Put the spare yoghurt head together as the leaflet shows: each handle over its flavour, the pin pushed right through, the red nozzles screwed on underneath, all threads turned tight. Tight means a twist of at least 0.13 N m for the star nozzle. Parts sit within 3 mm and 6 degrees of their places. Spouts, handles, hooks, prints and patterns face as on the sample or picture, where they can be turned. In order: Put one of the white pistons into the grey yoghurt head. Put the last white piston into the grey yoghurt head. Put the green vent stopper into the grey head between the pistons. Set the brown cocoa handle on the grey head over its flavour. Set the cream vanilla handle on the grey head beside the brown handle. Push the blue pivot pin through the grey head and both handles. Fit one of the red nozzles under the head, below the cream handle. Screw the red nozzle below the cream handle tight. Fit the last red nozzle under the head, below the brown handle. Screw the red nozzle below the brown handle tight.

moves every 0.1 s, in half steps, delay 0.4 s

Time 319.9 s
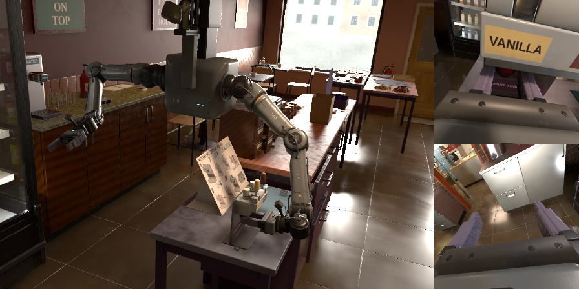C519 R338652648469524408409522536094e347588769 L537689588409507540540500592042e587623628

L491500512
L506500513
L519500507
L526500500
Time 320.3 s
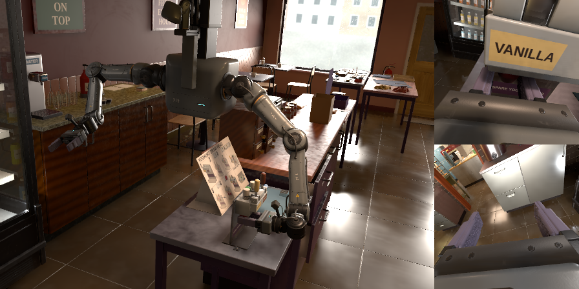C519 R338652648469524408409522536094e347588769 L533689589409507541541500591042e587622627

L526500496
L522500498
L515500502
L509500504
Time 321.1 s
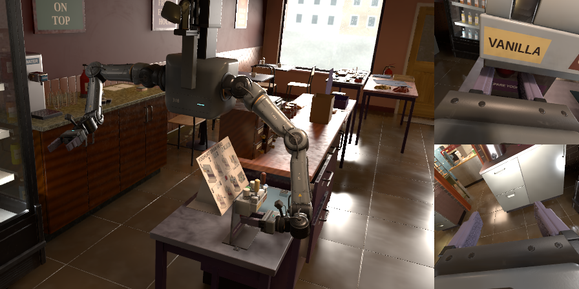C519 R337652648469524408409522536094e347588769 L537689589408507540540500592043e588623629

L480500494
L478498502
L478498506
L479498508
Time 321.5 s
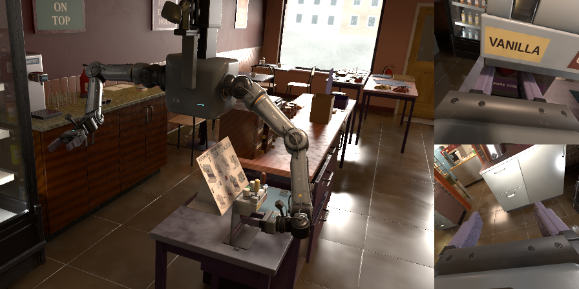C519 R338652648469524408409522536094e347588769 L537689588409507540540500592042e587623628

L493500511
L507500512
L520500506
L526500500
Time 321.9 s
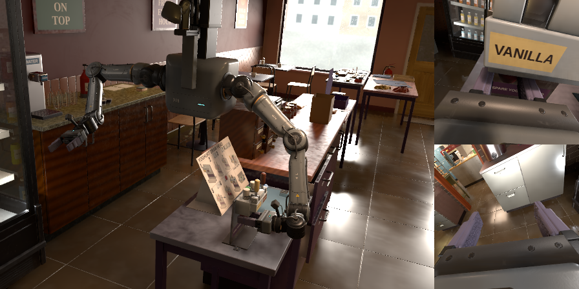C519 R338652648469524408409522536094e347588769 L532689590409507540540500591042e587622627

L525500499
L520500497
L509500492
L494500487
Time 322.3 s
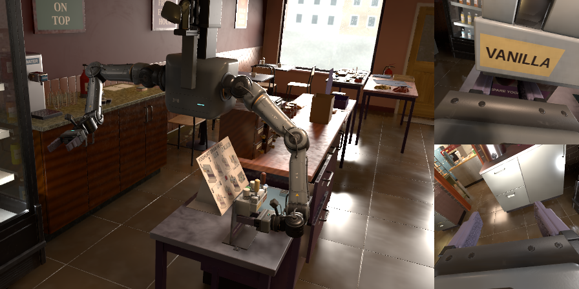C519 R337652648469524408409522536094e347588769 L534689590409507540540500592043e588622628

L481498493
L479498504
L478498506e505488497
L479498508e507488496
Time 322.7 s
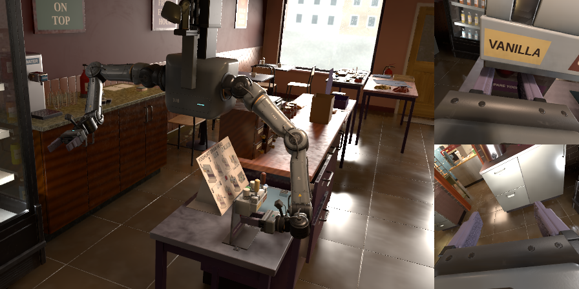C519 R338652648469524408409522536094e347588769 L537689588409507540540500592042e587623628

L493500511e510492501
L507500512e511492507
L519500507
L524498501
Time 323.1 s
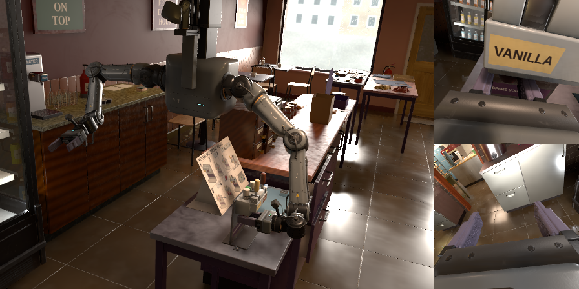C519 R338652648469524408409522536094e347588769 L532689589409507540540500591042e588621627

L524500497
L523500495
L509500492
L493500488
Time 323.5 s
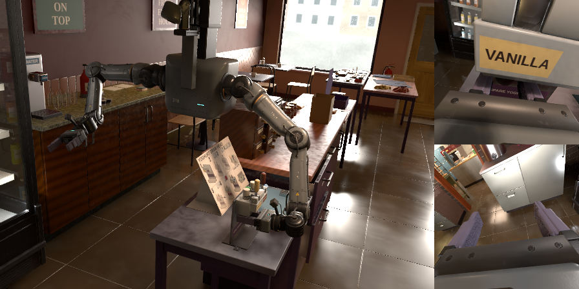C519 R337652648469524408409522536094e347588769 L534689590409507540540500592043e589621628

L481500493
L479500504
L478500506
L479500508
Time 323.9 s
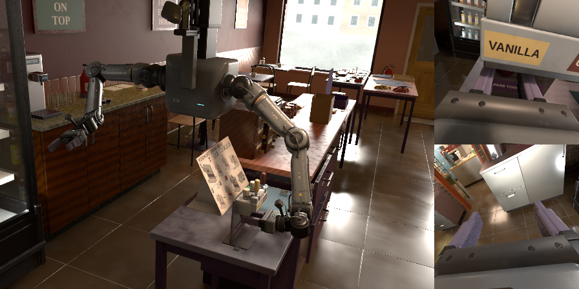C519 R338652648469524408409522536094e347588769 L536688588409507540540500592042e588622628

L493500511
L502500515
L515500509
L523500500
